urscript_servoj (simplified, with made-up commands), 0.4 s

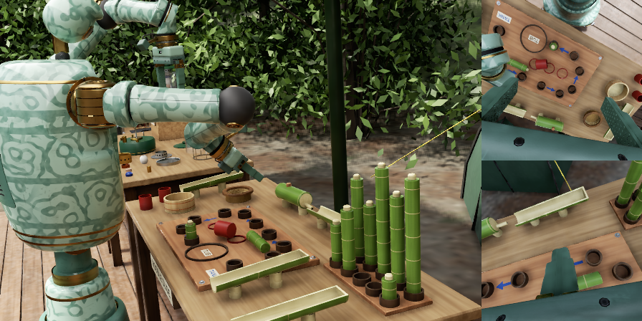R joints 92 44 -113 126 61 -105 -33, 489 -219 223, 68 -23 -69, -33 -94 -1, 0. L joints 139 9 -102 98 163 -99 111, 348 -17 480, 0 0 -100, 0 100 0, 110. Torso joints 375. Base. Camera -402 -1567 660, 51 83 -23, 84 -54 -8
right: servoj([1.6008, 0.7611, -1.9669, 2.1905, 1.0674, -1.8319, -0.5819])
right: rq_move(255)
left: servoj([2.4308, 0.1628, -1.7781, 1.7129, 2.8505, -1.7283, 1.9460])
left: rq_move(0)
set_torso([0.375])
set_base([0.000, 0.000, 0.0000])

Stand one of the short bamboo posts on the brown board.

right: servoj([1.6238, 0.7872, -1.9473, 2.1187, 1.1137, -1.4643, -1.0456])
right: rq_move(116)
